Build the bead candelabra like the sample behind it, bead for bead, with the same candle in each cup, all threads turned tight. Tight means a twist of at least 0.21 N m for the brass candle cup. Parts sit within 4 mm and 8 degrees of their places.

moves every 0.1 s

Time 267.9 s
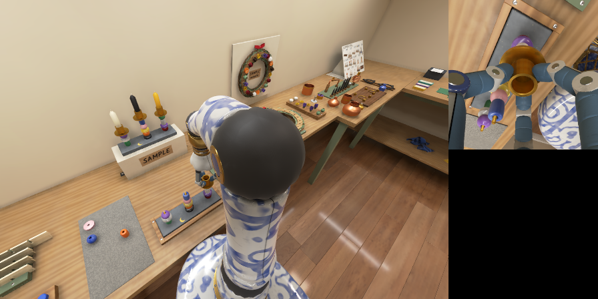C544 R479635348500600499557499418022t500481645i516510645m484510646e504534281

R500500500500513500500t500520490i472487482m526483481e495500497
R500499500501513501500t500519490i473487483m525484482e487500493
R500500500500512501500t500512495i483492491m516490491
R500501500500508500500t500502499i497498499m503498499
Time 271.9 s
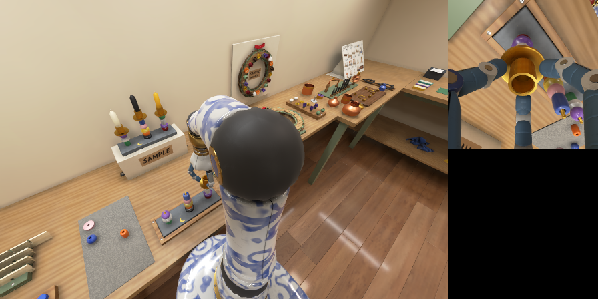C544 R479635348499600499455499411039t500472647i524514646m476514646e504534281

R500500500501452500500
R500500500500474500500
R500500500500492500500
hold
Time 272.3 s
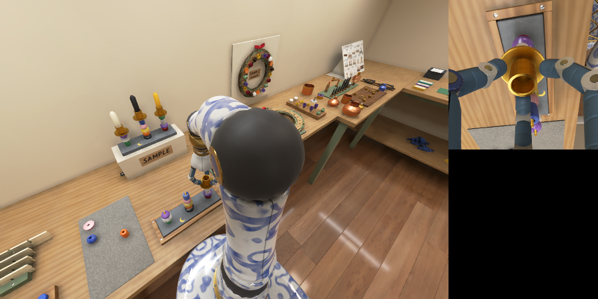C544 R479635348499600499497499400039t500472647i524514646m476514646e504534281

hold
hold
R499499499t500503500i499499501m502499501
Rt500505500i497498501m504498501
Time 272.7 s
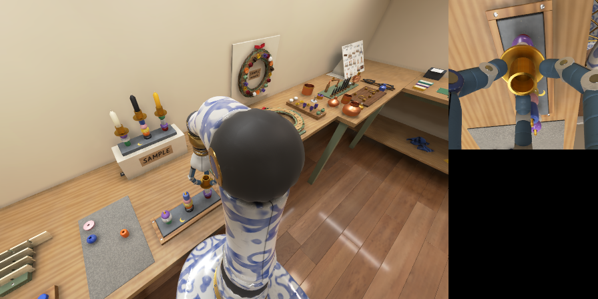C544 R479635347499600500497500400037t500474647i523514647m477513647e504534280

Rt500505500i496498500m504498500
Rt500505500i495497500m505497500
Rt500501500i495497500m505497500
Ri496497500m505497500
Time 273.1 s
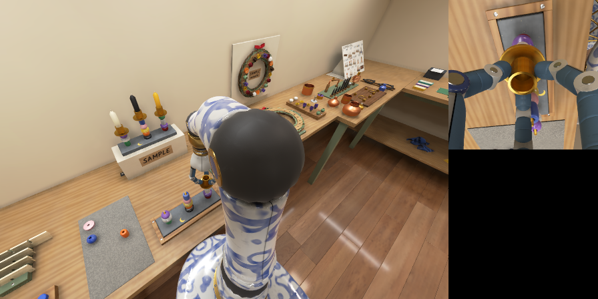C544 R479635347499600500497500400027t500477647i518511647m482510647e504534280

Ri495497500m505497500
Rt500502499i498499499m502499499
Rt500514494i484491491m516491491
Rt500525487i471483479m528484479
R500500500500504500500t500532481i463479469m536479469
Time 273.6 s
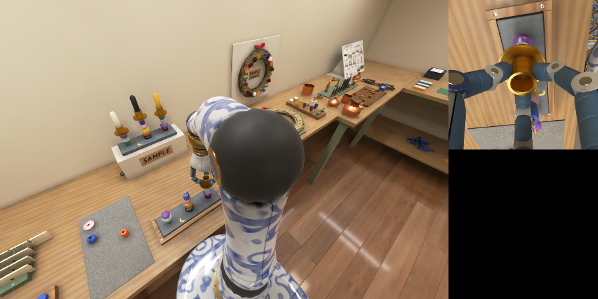C544 R479635347499600500497500400022t500479646i516510646m485509646e504534280

R500500500500523500500i464479470
R500499500500544500500t500525487i470482478m530483478
R500499500500554500500t500523488i472484480m527484480
R501499499500556500500t500526486i469482477m530482477
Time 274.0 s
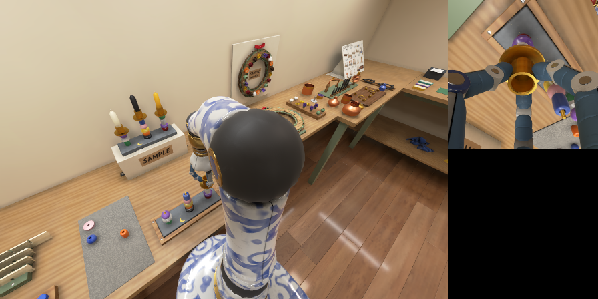C544 R479635347500600500437500422022t500479646i516509646m485509646e504534280

R501500499500556501500t500528483i465481472m533480472
R501500499500556501500t500530482i464480470m534479470
R501500499499556500500
R500500499499556500500i465480471
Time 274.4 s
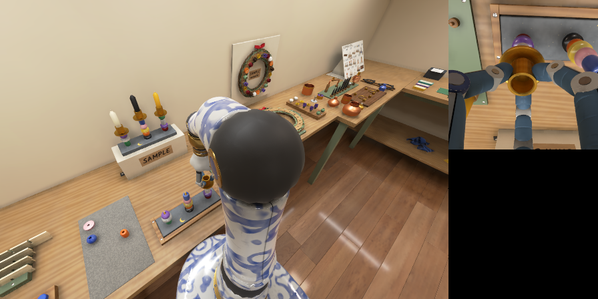C544 R479635348500600500400500494021t500480646i516509646m485509646e504534280

R500500499500556501500
R500500498500556501500
R500500498499556500500
R500500498499557500500
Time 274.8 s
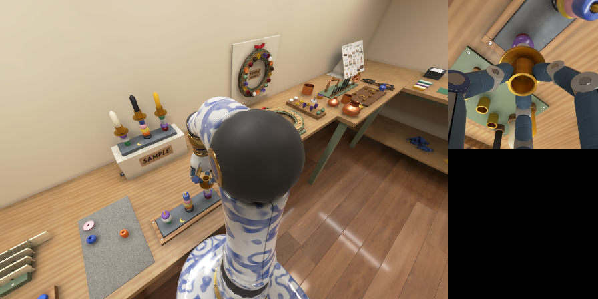C544 R479636348500600500429500571021t500480646i516509646m485509646e504534280

R499500498500555500500
R499500498500556500500
R499500498500556501500
R498500498500556501500
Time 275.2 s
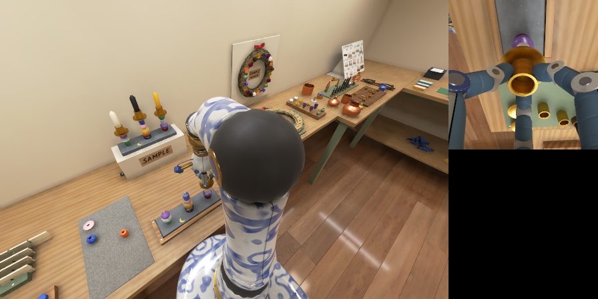C544 R479636348500600501505499600021t500481645i516510646m485509646e504534280

R498500498500556500500
R498500499500556500500t500528483
R498500499500557501500
R498500499500557501500
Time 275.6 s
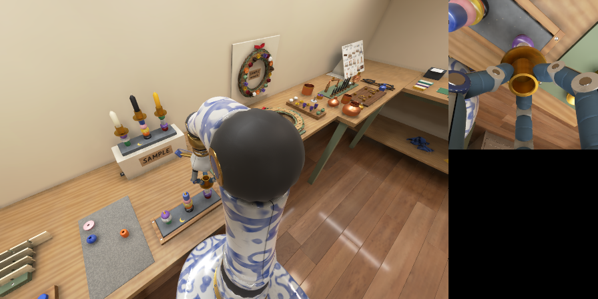C544 R479636348501600500570499571021t500481645i516510646m485510646e504534280

R498500499500556500500
R498500499500556500500
R498500500500556501500
R498500500500556501500
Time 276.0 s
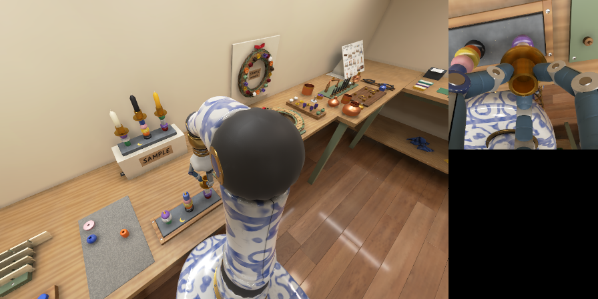C544 R479636347501600499599499485021t500481645i516510646m485510646e504534281

R498500500500556500500
R498500500500553500500
R499500500500539500500
R499500500500524500500
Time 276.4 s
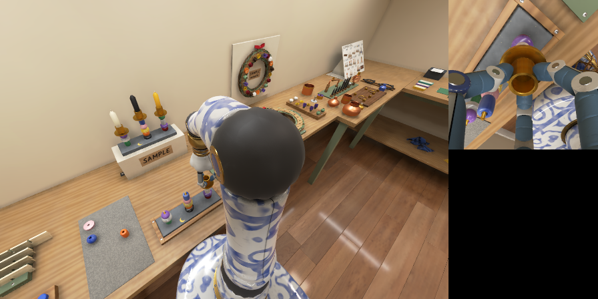C544 R479636347501600499568499427021t500481645i517510646m486510646e504534281

R499500500500516500500
R499500500500514501500
R499500500500513501500
R499500500500513500500e496500498
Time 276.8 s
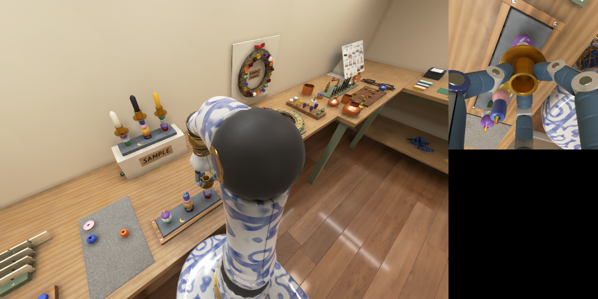C544 R479636347500600499552499415021t500481645i517510646m486510646e504534281

R499499500501514500500e490500495
R499499500500514500500t500522489i471484480m527482480e482501493
R499500500500509500500t500508497i489494495m510493495
Rt500499500i500501500m499500500
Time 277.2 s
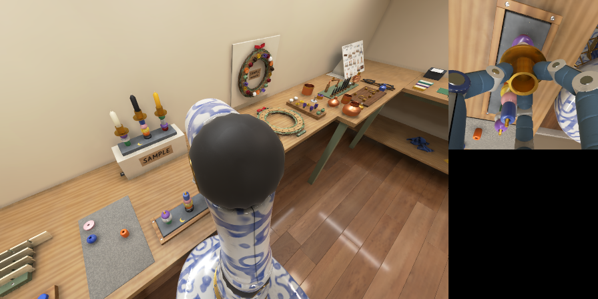C544 R479636347500600500538499407023t500480646i518510647m486510646e499535279

Ri500501500m499500500
Rt500499500i500501500m498500500
Rt500498499i501501499m498501499
Rt500494500i504503500m494503500
Rt500493500i505503499m493503500
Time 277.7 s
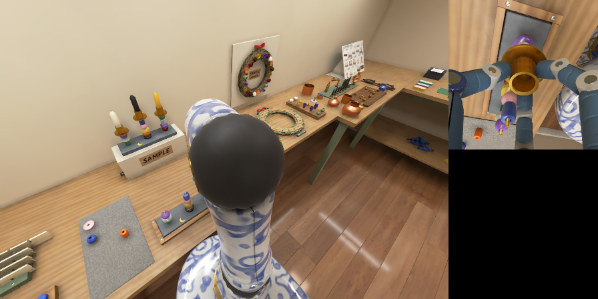C544 R479636347500600500538500408030t500476646i521512646m483512646e499535279

Rt500496501i504502500m494502501
Ri502501500m496501501
R501500500500496500500
R501500500500477500500
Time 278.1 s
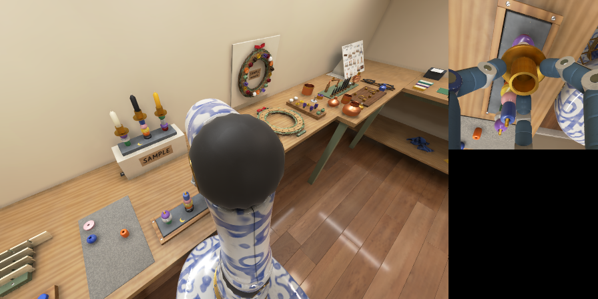C544 R479636347500600500539500408039t500472646i524514646m477514647e499535279

R500500500500456500500
R500500500500446500500
R500500500500444499500
R500500500500444499500
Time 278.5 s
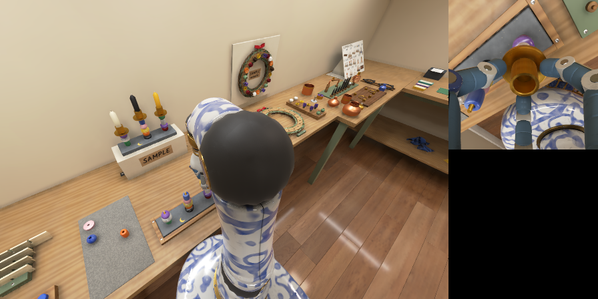C544 R479636347501600500591499459040t500472647i524514646m476514647e502534280

R500499501500444500500
R500499500500444500500
R500500500500444500500
R500500500500443500500
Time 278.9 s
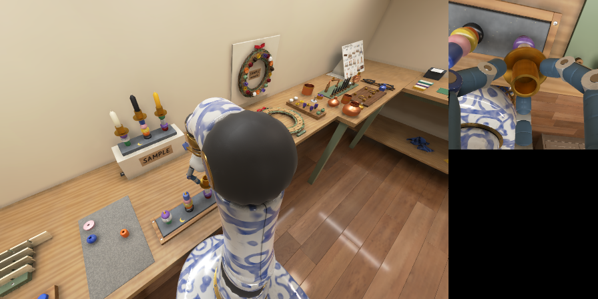C544 R479636347501600500592499540040t500472647i524514646m476514647e502534280

R500500500500444500500
R500500500500444499500
R500500500500444499500
R500499500500443500500
